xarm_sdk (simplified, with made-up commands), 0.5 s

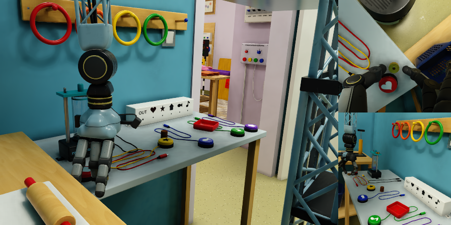R 358 411 29, -1 1 -100, -62 79 1, 40, tips 0 -33 176, 30 124 157, 0 30 178, -30 125 157. Camera -215 812 370, 63 -73 -25, -75 -66 3
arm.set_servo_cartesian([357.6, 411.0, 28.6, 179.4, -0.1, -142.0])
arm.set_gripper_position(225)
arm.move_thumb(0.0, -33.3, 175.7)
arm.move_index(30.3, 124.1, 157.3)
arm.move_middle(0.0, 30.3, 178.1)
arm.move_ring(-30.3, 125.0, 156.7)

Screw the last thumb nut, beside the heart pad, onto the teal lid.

arm.set_servo_cartesian([357.7, 411.2, 25.1, 179.4, -0.1, -142.6])
arm.set_gripper_position(52)
arm.move_thumb(0.0, -17.6, 172.9)
arm.move_index(30.3, 117.1, 163.3)
arm.move_middle(0.0, 8.7, 172.4)
arm.move_ring(-30.3, 120.0, 161.7)
